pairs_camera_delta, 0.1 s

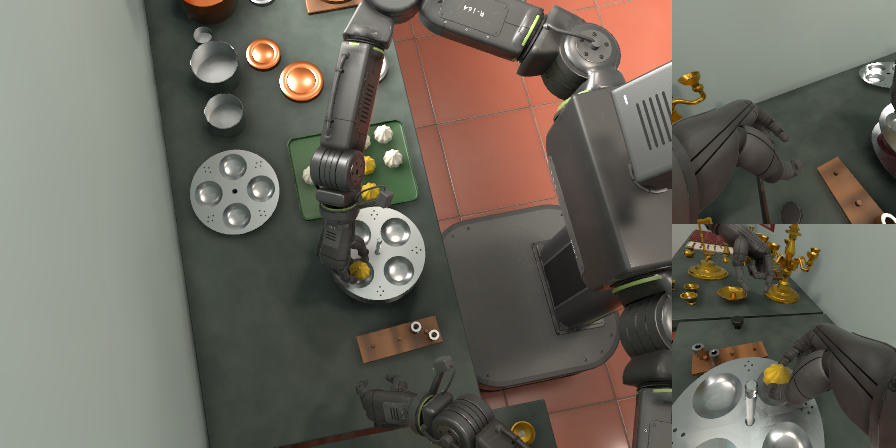R 38 77 1319, 42 46 78, -48 84 -24, 15, tips 13 19 105, 13 57 106, 6 36 58, -8 35 51, -18 34 46. L 67 255 1249, -9 -20 98, 98 -19 6, 17, tips 13 -19 104, 13 -60 105, 5 -37 62, -9 -33 56, -18 -33 50. Base. Camera 1402, 0 -27 -96

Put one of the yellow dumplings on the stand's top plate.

R: position x=+0 y=+1 z=+3 rotation rx=-1.0 ry=-0.4 rz=+0.1 grip=-14 thumb thumb_x=+1 thumb_y=+5 thumb_z=-1 index index_x=+1 index_y=-5 index_z=-1 middle middle_x=+0 middle_y=+0 middle_z=+0 ring ring_x=+0 ring_y=+0 ring_z=+0 little little_x=+0 little_y=+0 little_z=+0 | L: grip=+1 thumb thumb_x=+0 thumb_y=+0 thumb_z=+0 index index_x=+0 index_y=+0 index_z=+0 middle middle_x=+0 middle_y=+0 middle_z=+0 ring ring_x=+0 ring_y=+0 ring_z=+0 little little_x=+1 little_y=+0 little_z=-1 | base forward=+0 left=+0 turn_left=+0.0
